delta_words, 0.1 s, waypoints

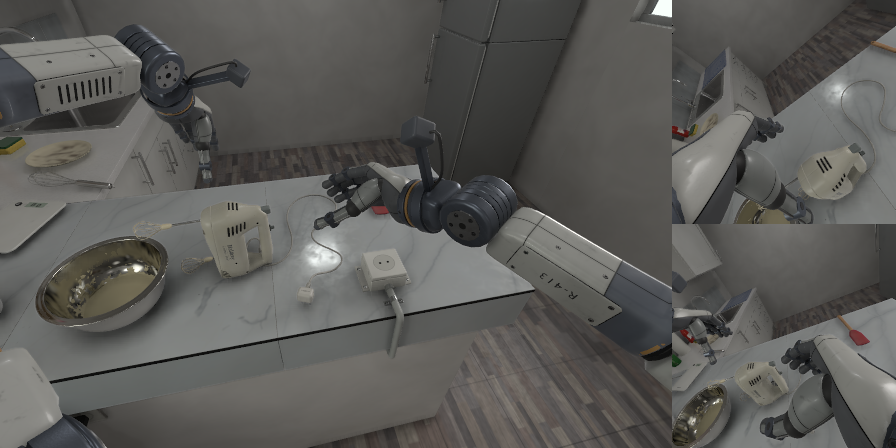R -13 292 395, -86 50 11, 13 -1 99, 75, tips 14 2 124, 21 92 126, 4 92 125, -12 92 122, -27 94 108. L -235 298 537, 0 100 0, 22 0 -98, 96, tips 15 12 123, 21 -106 124, 4 -106 125, -13 -107 122, -28 -104 102. Camera 608, 0 65 76, 100 0 0

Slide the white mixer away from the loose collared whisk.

R left 18 down 3 away 3 tipaway 2 ccw 1 tipleft 4 close 1t500500500i500500500m500501500r500500500l500500500 L left 1 away 10 tipaway 1 ccw 3
